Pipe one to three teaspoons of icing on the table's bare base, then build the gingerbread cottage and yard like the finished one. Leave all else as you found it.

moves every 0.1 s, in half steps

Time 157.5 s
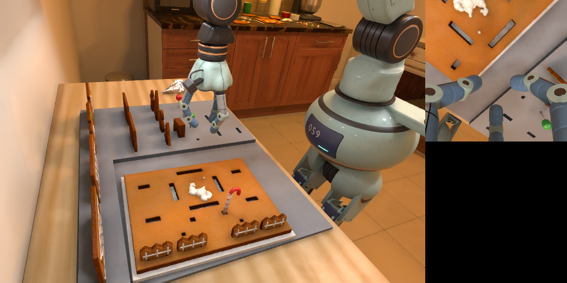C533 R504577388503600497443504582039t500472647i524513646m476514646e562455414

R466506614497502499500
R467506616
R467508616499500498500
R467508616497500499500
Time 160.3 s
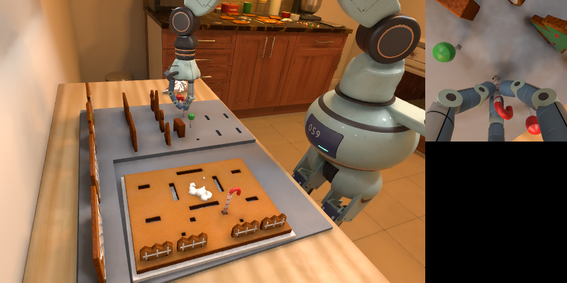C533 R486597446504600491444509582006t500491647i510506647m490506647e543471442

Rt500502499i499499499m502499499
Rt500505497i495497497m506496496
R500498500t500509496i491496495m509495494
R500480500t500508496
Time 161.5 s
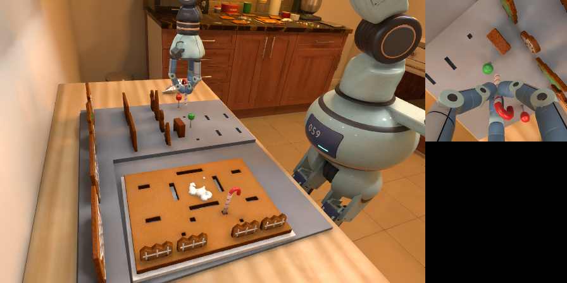C533 R489576427503600493425507565003t500492647i509505646m491506647e554458432

R515510386501456504500
R515510386499454503500
R515512386501454502500
R515512386499454503500
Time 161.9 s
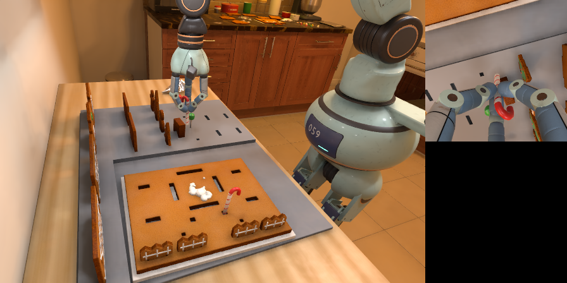C533 R492578402503600496407504536003t500492647i509505646m491506647e555459420

R514512385499454503500
R515512386501454502500
R515512386501454502500
R513512387499454503500
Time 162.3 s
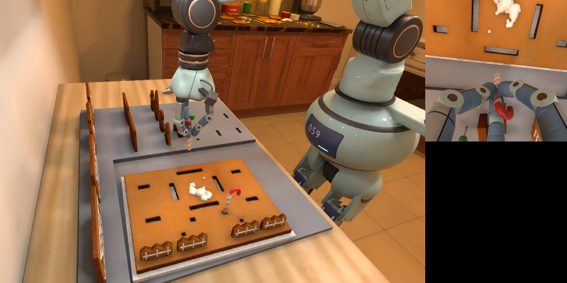C533 R496581377502600498400503501003t500492647i509505646m491506647e555463407

R514512385499454503500
R515512386501454502500
R514512389501456502500
R513514397501458502500
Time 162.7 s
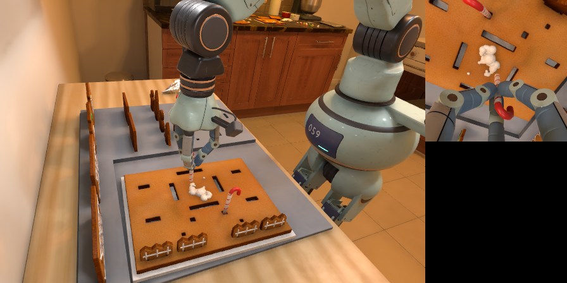C533 R499583352502600499406501467003t500492647i509505646m491506647e556470394

R512518407501462502500
R508524434500474500500
R505526461498484501500t500506497i492496496m508494495
R500516483498492501500
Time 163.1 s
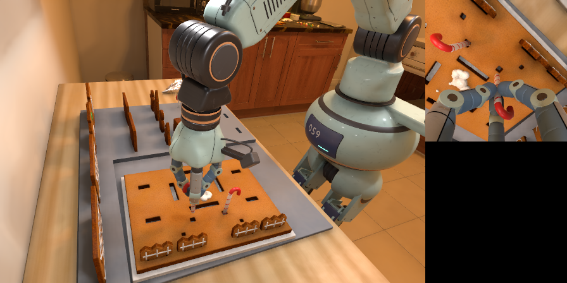C533 R501588337501600501415501448003t500492647i509505646m491505647e555478385

hold
R500500500
hold
hold
R501502502
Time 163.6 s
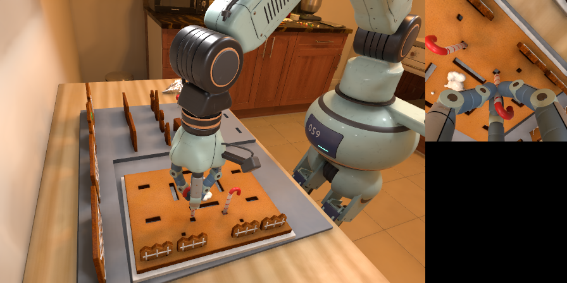C533 R501589337501600500415501447003t500492647i509505646m491505647e555479385

R503506501499502503500
R501508502
R501508502
hold
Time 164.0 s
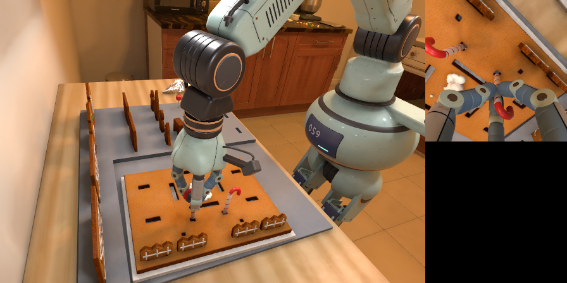C533 R501591337500600500415500447003t500492647i509505646m491505647e556479385

hold
hold
R500502500
R499508498
R499512498
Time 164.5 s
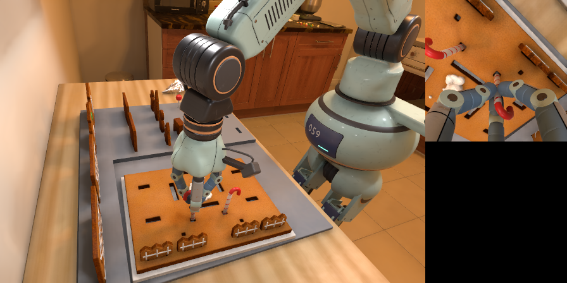C533 R501591337500600500415500447003t500492647i509505646m491505647e555479385

R500512500
R501512502
R500512500
R500510500
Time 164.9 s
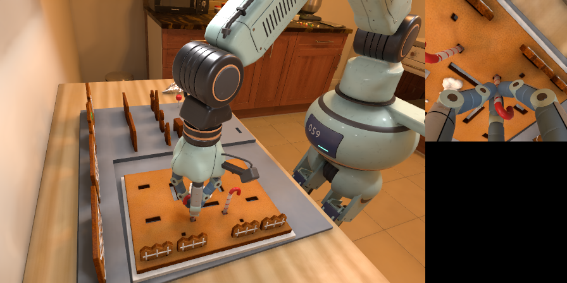C533 R501594337500600500415500447003t500492647i509505646m491505647e555481384

hold
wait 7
Rt500504498i495498497m505497497
Rt500501500i499500500m501499500
R500500500t500498500i502501500m499501500
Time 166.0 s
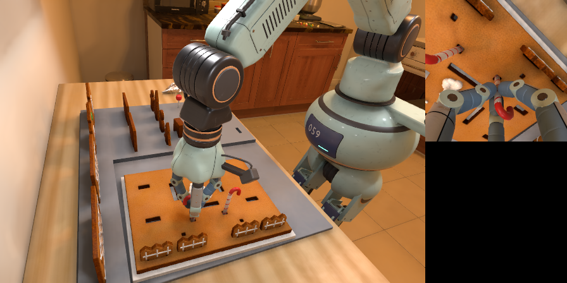C533 R501594337500600500415500447005t500492647i510506647m491506647e555481384

Rt500496500i503502500m497502500
Rt500491500i507504500m493504500
Rt500479499i517510500m482510499
Rt500480500
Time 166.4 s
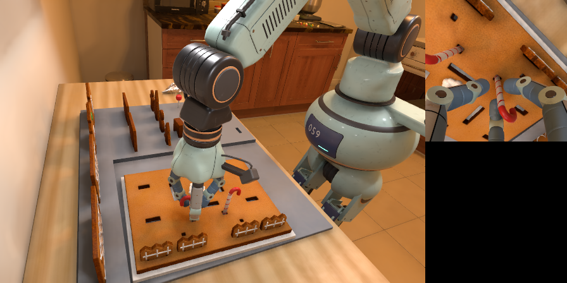C533 R501595337500600500415500447029t500478647i520511647m481511647e555481384

Ri511506500
Rm495503500
Rt500499500
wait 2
R500492500
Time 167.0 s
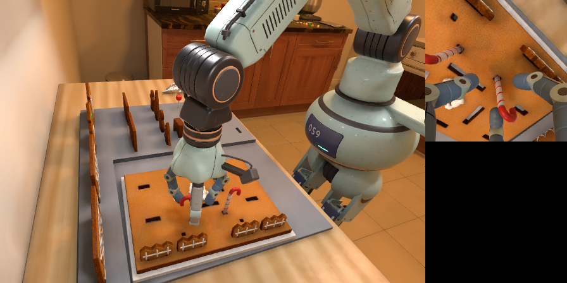C533 R501594337500600500415500447047t500468647i527516647m473516646e555481384

R499472503
R500454510
R499444527
R496444551500498500500
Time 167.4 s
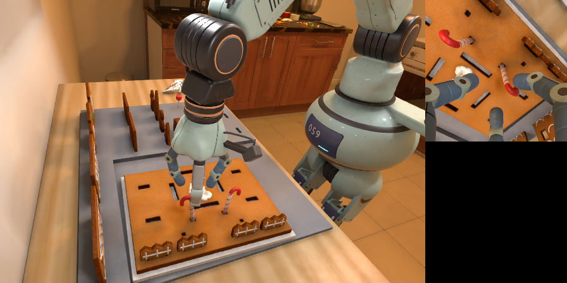C533 R501584341499600500415499447047t500468647i527516647m473516646e557475387

R494462577
R492482595502498499500
R490496606502496499500
R490504610
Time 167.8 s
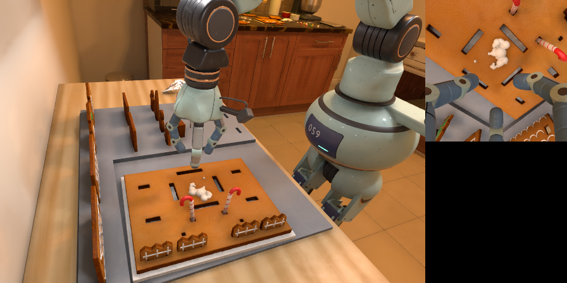C533 R499581362500600500416499445047t500468647i527516647m473516646e558465398

R491508612500498500500
R491508612500496500500
R491508612502496499500
R490508610
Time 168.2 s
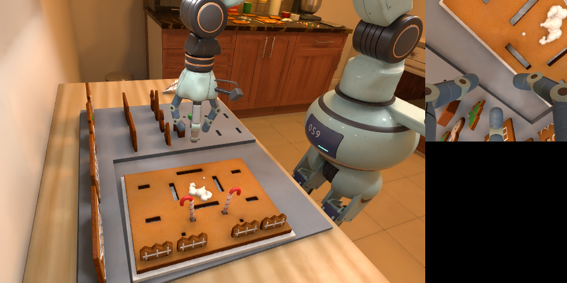C533 R497582387500600499418500443047t500468647i527516647m473516646e557461410

R490508610502498499500
R491506612502496499500
R491508612503496501500
R492508607
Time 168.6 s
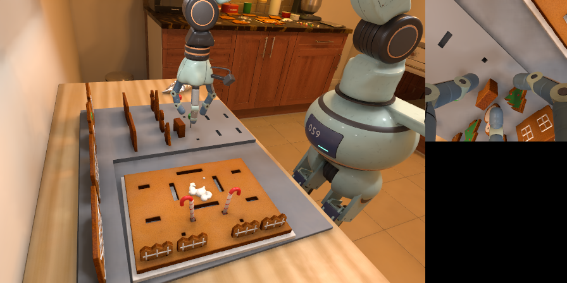C533 R495584411500600500419500441047t500468647i527516647m473516646e555459421

R492512599500498500500
R492516585500498500500
R496524558
R498522533503498501500
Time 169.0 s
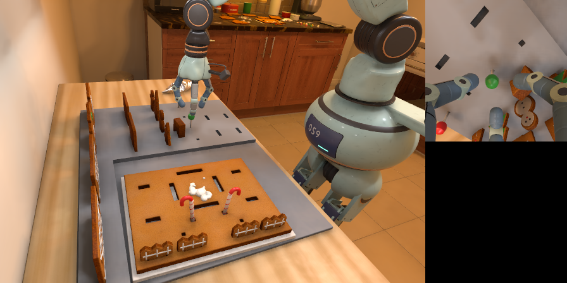C533 R494588428500600499420500441047t500468647i527516647m473516646e552460430

R499512513
hold
hold
R502518499501500502500t500504500i497498500m502498500
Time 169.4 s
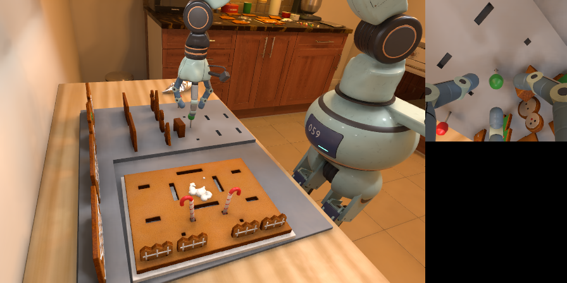C533 R493589429500600500420500440047t500468647i527516647m473516646e551461430

R502536499502500503500t500512500i490494500m510494500
R502538499t500512500i490494500
R500528500t500512500i489494500m510494500
R500516500t500506500i495497500m504498500
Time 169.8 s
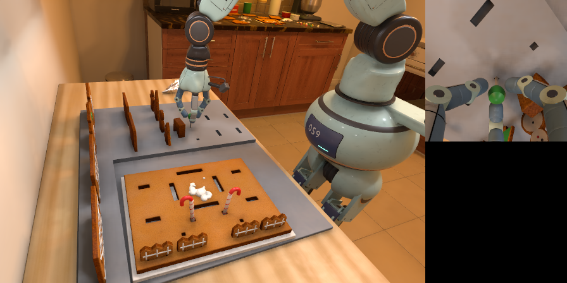C533 R494597429499600501420500440023t500482647i517510647m482510646e548464430

Ri496498500m504498500
Rt500502499i497498499m503499499
Rt500506497i493496496m507496497
Rt500508496i490494495m509494495
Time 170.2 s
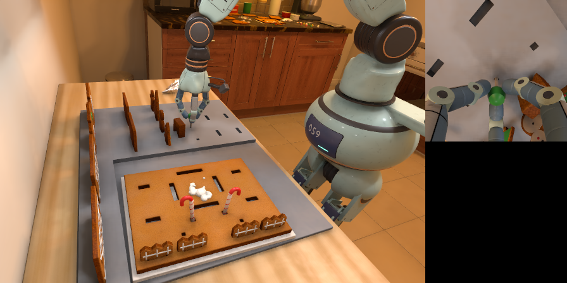C533 R494597429498600501420499440017t500485646i514508646m485509646e548465430

Rt500507497i491495495
hold
hold
R502478499
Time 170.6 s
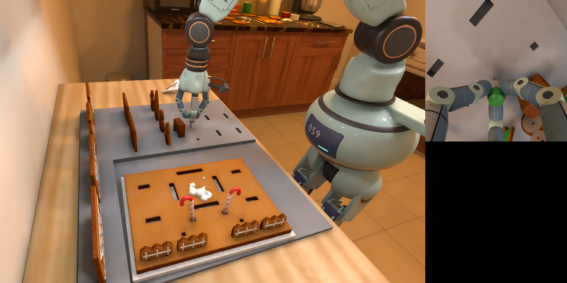C533 R494596429498600501420499440016t500485646i513507646m485508646e548465430

R503454491m509496496
R513446465500498500500
R522450437500496500500
R530458412500494500500
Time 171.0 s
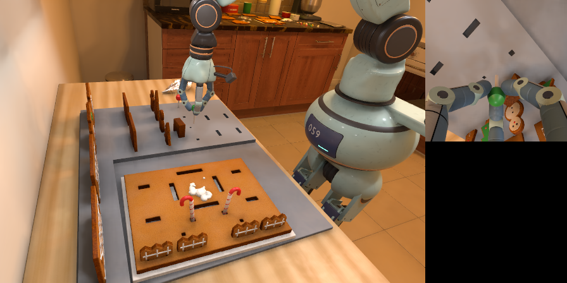C533 R497585419498600501421499438016t500485646i513507646m485509646e555458426

R535468399501492497500
R537472390501492497500
R537474390499492498500
R539474387497492499500
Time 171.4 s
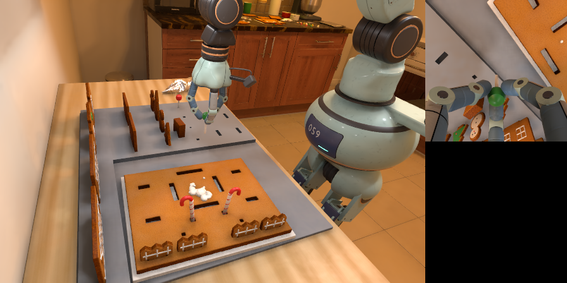C533 R506579395499600502425500434016t500485646i513507646m485509646e562454416

R539474389499492498500
R539474389498492497500
R538474388498492497500
R538474388497490499500
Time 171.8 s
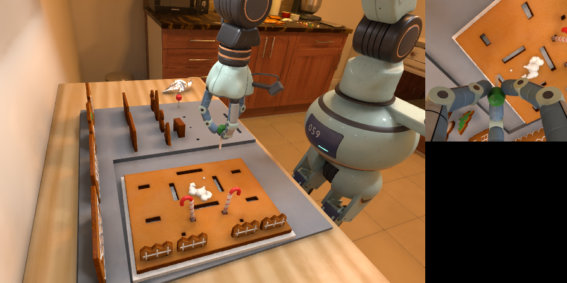C533 R514573370500600501430501429016t500485646i513507646m485509646e568452407

R538476388497490499500
R537480390499492498500
R535490394499492498500
R530518409499494498500
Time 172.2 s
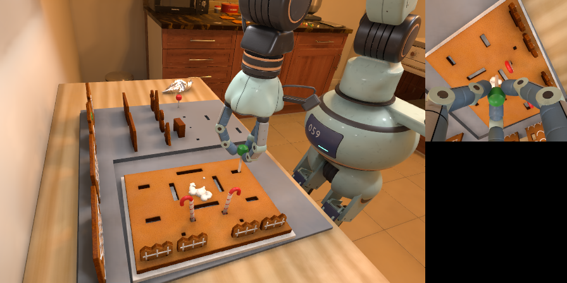C533 R522570347500600501434501425016t500485646i514507646m485509646e572455397

R523544431499496498500
R516562456497496499500
R508568476
R503562491
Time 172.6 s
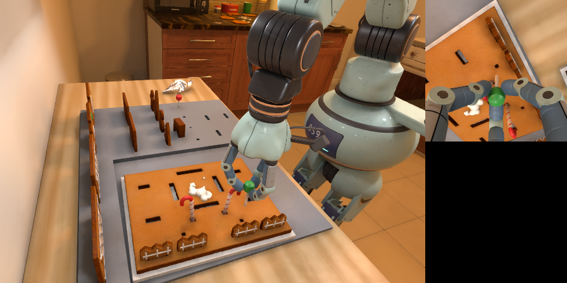C533 R526584338501600501436501423016t500485646i514507646m485509646e569462388

R501550497
R500528500
R500508500
hold
hold
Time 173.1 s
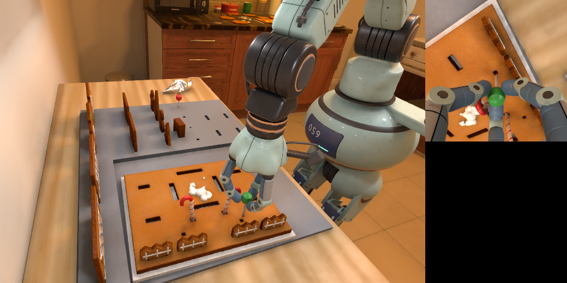C533 R526589338500600500436500423016t500485646i514507646m485509646e567466385

R500504500503500501500
R501506502
R501510502i492497496m508495496
R500510500
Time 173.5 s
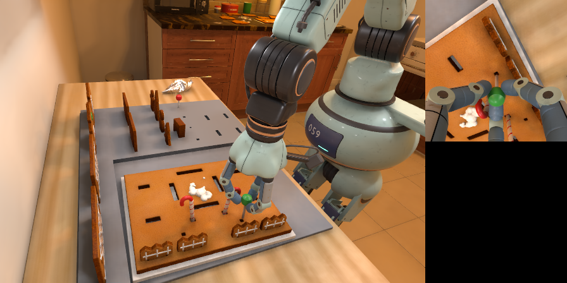C533 R526590338500600501436501423016t500485646i513508646m485509646e567467385

hold
R500502500
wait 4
R500502500
R500506500
